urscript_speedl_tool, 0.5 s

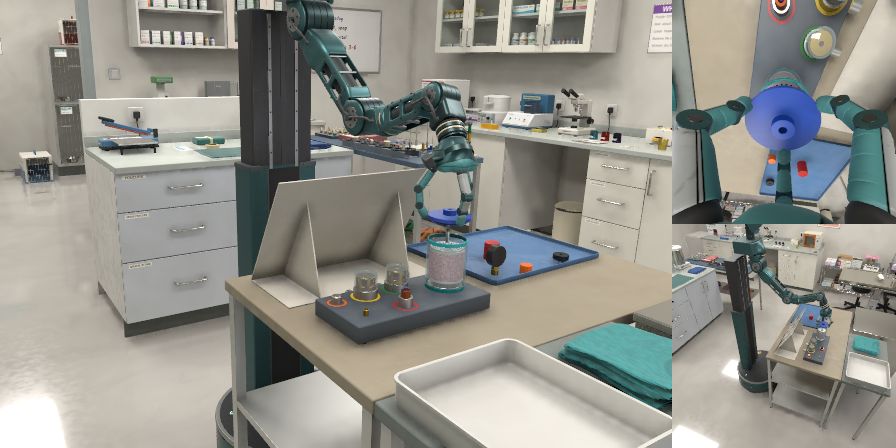R 242 303 1221, -1 100 0, -29 0 96, 82, tips 0 -49 152, 43 25 152, -43 25 152. Base. Camera 508, 0 26 97, 100 -1 0

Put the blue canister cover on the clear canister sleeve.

speedl(in_tool([0.001, 0.001, 0.016, 0.00, 0.00, 0.00]), a=5)
rq_move(138)
set_thumb([0.000, 0.000, 0.000])
set_index([0.002, -0.002, 0.000])
set_middle([0.000, 0.000, 0.000])
set_base([0.000, 0.000, 0.000])
